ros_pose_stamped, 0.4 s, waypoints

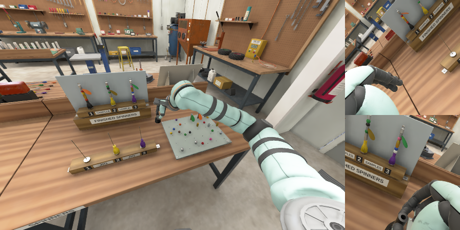R 546 -118 212, 6 40 -91, 99 -14 0, 4, tips 15 26 90, 16 47 92, 6 37 53. L 308 401 318, 0 0 -100, -100 0 0, 81, tips 13 10 103, 18 -89 104, 3 -90 105. Base. Head -20 32. Camera 153 -30 549, 72 -29 -63, -34 -94 5
right_pose: {position: {x: 0.5465, y: -0.1176, z: 0.2122}, orientation: {x: -0.738, y: -0.642, z: -0.156, w: 0.136}}
right_gripper: {position: 0.0039}
right_thumb: {thumb_x: 0.0146, thumb_y: 0.0259, thumb_z: 0.0904}
right_index: {index_x: 0.0156, index_y: 0.0473, index_z: 0.0921}
right_middle: {middle_x: 0.0056, middle_y: 0.0375, middle_z: 0.0530}
left_pose: {position: {x: 0.3076, y: 0.4011, z: 0.3180}, orientation: {x: 0.707, y: -0.707, z: -0.001, w: 0.001}}
left_gripper: {position: 0.0806}
left_thumb: {thumb_x: 0.0127, thumb_y: 0.0103, thumb_z: 0.1033}
left_index: {index_x: 0.0178, index_y: -0.0890, index_z: 0.1043}
left_middle: {middle_x: 0.0035, middle_y: -0.0895, middle_z: 0.1053}
base: {forward: 0.0000, left: 0.0000, turn_left: 0.000}
head: {pan: -0.352, tilt: 0.551}

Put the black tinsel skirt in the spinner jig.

right_pose: {position: {x: 0.5465, y: 0.0436, z: 0.2314}, orientation: {x: -0.694, y: -0.691, z: -0.146, w: 0.143}}
right_gripper: {position: 0.0000}
right_thumb: {thumb_x: 0.0152, thumb_y: 0.0306, thumb_z: 0.0884}
right_index: {index_x: 0.0164, index_y: 0.0424, index_z: 0.0896}
right_middle: {middle_x: 0.0056, middle_y: 0.0375, middle_z: 0.0529}
left_pose: {position: {x: 0.3075, y: 0.4016, z: 0.3177}, orientation: {x: 0.707, y: -0.707, z: 0.000, w: 0.001}}
base: {forward: -0.0001, left: 0.0000, turn_left: 0.000}
